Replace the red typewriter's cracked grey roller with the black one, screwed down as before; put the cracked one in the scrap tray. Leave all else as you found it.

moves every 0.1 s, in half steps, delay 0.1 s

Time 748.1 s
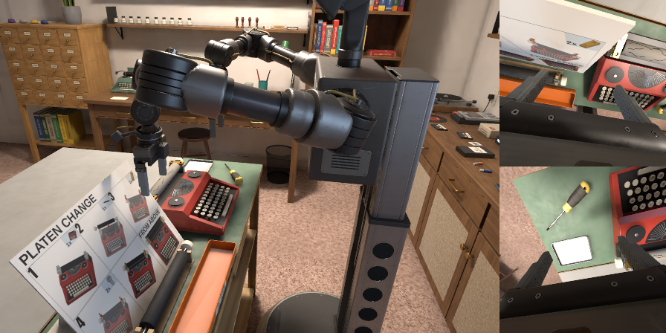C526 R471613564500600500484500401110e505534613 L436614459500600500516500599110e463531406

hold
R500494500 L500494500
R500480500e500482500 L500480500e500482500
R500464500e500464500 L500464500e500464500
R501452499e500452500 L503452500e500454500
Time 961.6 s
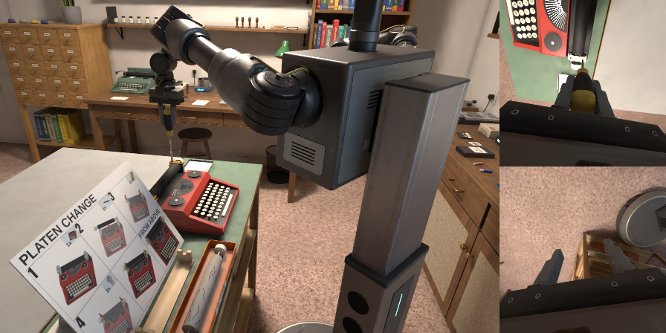C526 R592613612500600500534500406069e644527586 L430599542500600500406500534029e453516484

L501500501501612499500e500498500
L503498500501570499500
L501492501
L500488500500504497500
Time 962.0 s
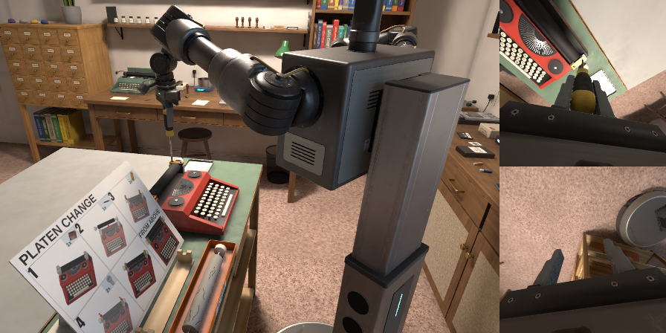C526 R592613612500600500534500406069e644527586 L429599542500600500453500588029e453516484

L501486501500492500500
L501492499500452500500
L499496499500408500500
L497500497500386500500
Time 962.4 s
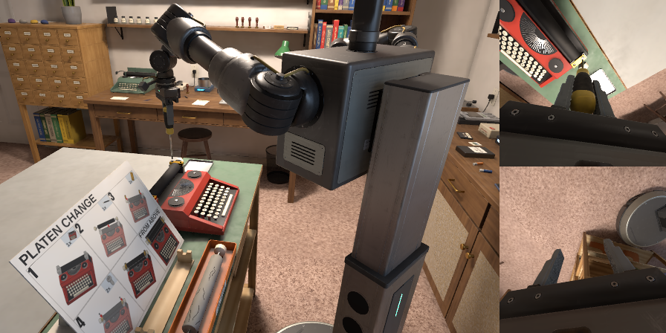C526 R592613612500600500534500406069e644527586 L430597543501600500435501576029e453517485

L499500499500384500500e496512501
L501500499500382500500e499504501
L501498499500382500500e499498499
L501498499500380500500e499498499
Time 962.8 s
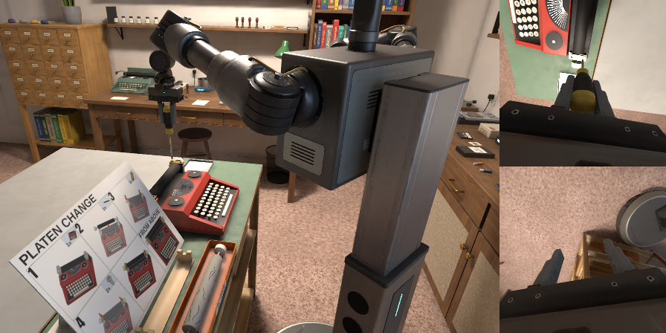C526 R592613612500600500534500406069e644528586 L429597542501600500401501512029e452518485

L499500499500382500500e497498497
L499500499500382500500e499498499
L499500499500382500500e499498499
L501498499500382500500e497498497
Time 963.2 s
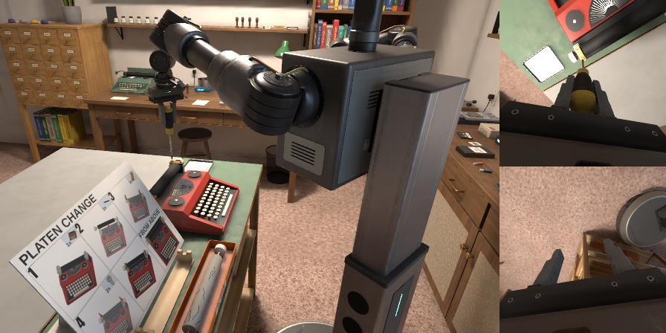C526 R592613612500600500534500406069e644528586 L429597542500600500434501425029e452518484

L501498499500380500500e499502501
L501500499500382500500e500504503
L500500500500382500500e501498501
L500500500500382500500e503494500
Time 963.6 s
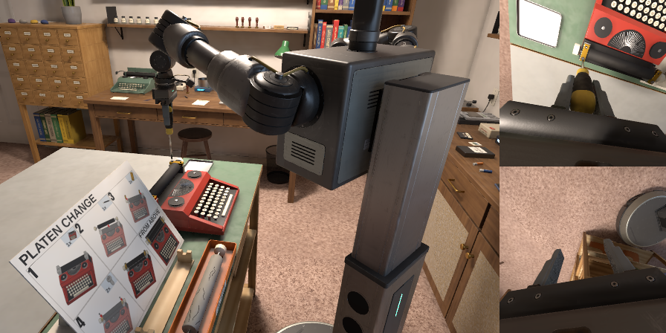C526 R592613612500600500534500406069e644527586 L430597542500600501515501401029e451518484

L501498499500382500500e501498501
L501498499500380500500e501502501
L500498500500380500500e503502503
L500500500500382500500e504502504
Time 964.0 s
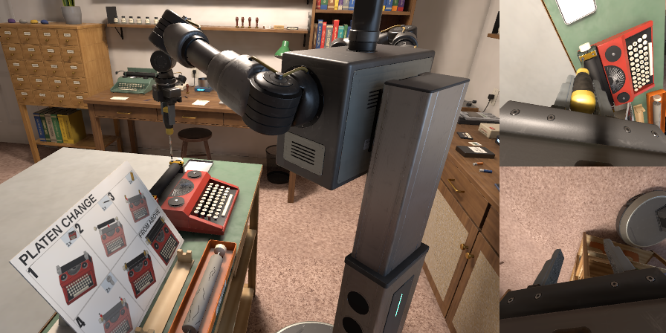C526 R592613612500600500534500406069e644527586 L430597542499600500579501439029e451518484

L500500500500382500500e503496500
L501500499500382500500e501500501
L501498499500390500500e501500501
L500498500500428500500
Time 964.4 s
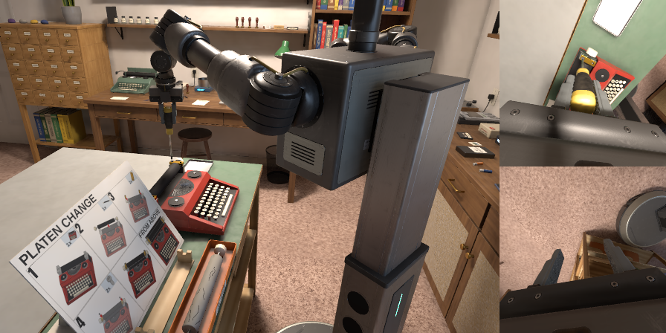C526 R592613612500600500534500406069e644527586 L430597542499600500595501530029e452518485

L500500500500472500500
hold
hold
L499504499
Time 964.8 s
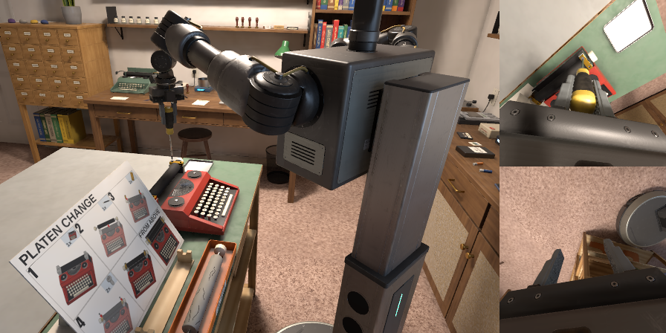C526 R592613612500600500534500406069e644527586 L430597542500600499587501550029e452519485

L499508499
L500510500
L500508500500506500500
L501504499500546500500
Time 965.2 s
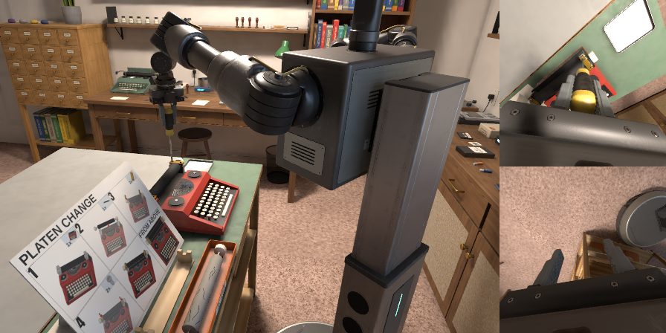C526 R592613612500600500534500406069e644527586 L430599543499600500587501549029e452520485

L501502499500592500500
L500502497500614500500
L500502497500616500500
L499502499499618499500e501494499
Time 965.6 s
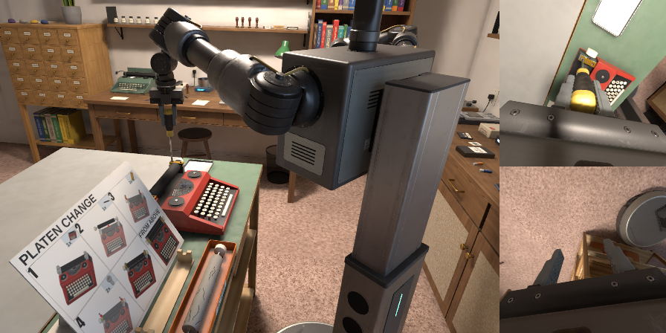C526 R592613612500600500534500406069e644527586 L430599542499600501599501487029e451516483

L500502500497618500500e501506501
L500502500499618501500e500506503
L500502497500614500500
L499502499500598500500e499502499
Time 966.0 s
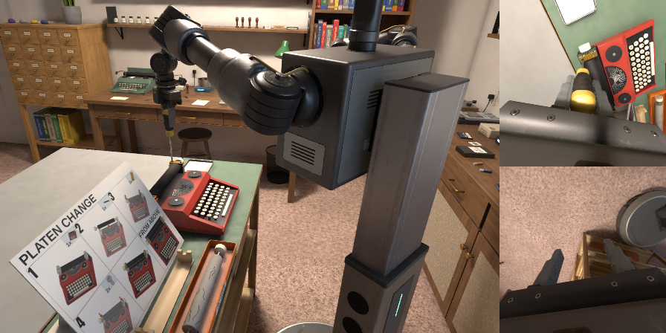C526 R592613612500600500534500406069e644527586 L430599542499600500563500422029e452516483

L499502499500582500500
L497502500499572499500e501504501
L499502501500572500500e500504503
L500502500500572500500
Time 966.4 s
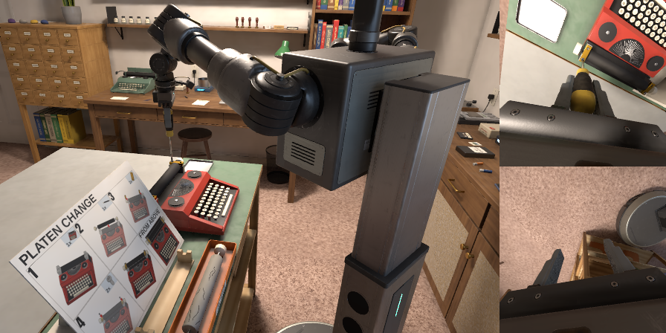C526 R592613612500600500534500406069e644528586 L430599542500600501504501400029e452516483

L500502500500568500500e500502500
L500502500500544500500
hold
hold
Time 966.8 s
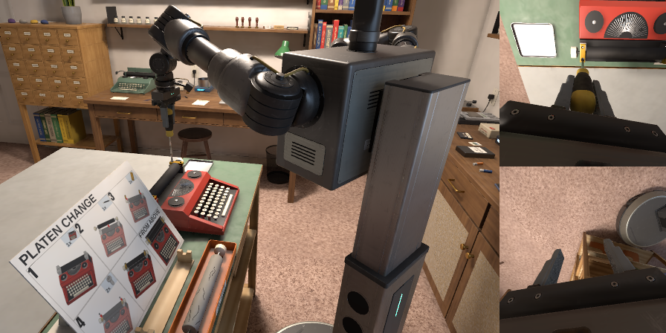C526 R592613612500600500534500406069e644527586 L430599542500600500461500408029e452516483

hold
L500502500500526500500e500506503
L500502500500544500500
L500502500500536500500
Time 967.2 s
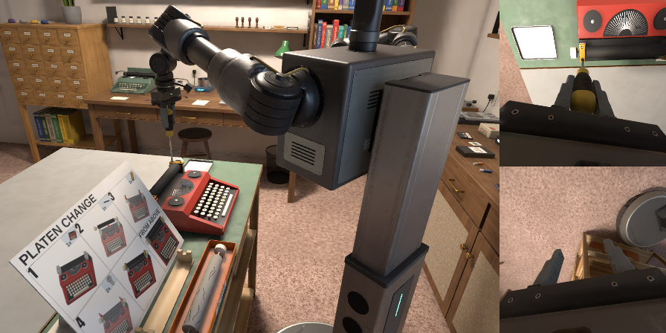C526 R592613612500600500534500406069e644527586 L430599542500600500455500411029e452516484

hold
hold
hold
R487496495496496501494 L500500500500494500500
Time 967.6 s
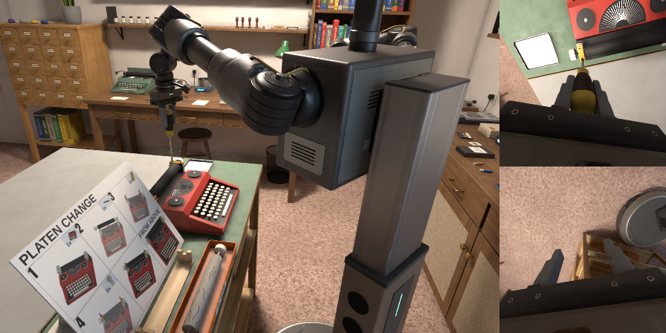C526 R592613612500600500534500406069e644527586 L430599542500600500443500418029e452516483

R471490492491492505500e480486505 L500496500500484500500
R446482482484488509500e461474508 L497488500
R423474476478482512500 L497480500
R406468469472476517500 L500474500500498500500
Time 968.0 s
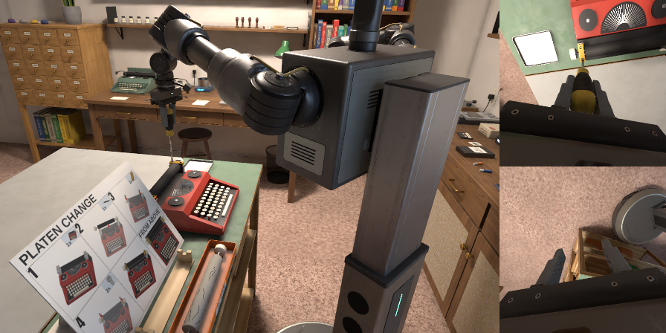C526 R584610609496600491540494409063e637524588 L429598542500600500448500414029e452515483

R395464466469474520500 L507472502501498499500
R394462465469474523500 L531474507506498497500
R394462465471474524500 L556478514509498495500
R394460465471476527500e419494507 L580492519514496492500
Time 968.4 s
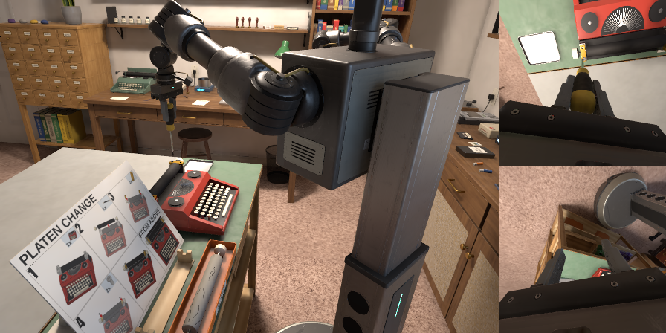C526 R565604604487595472556484419063e625522590 L432593543501600502449502414029e452512482

R394460465471476527500 L597508525519496491500
R395460466472478529500 L601516527519496491500
R392460466473478530500 L604518527519496488500
R395460469475480532500 L602516528519496488500
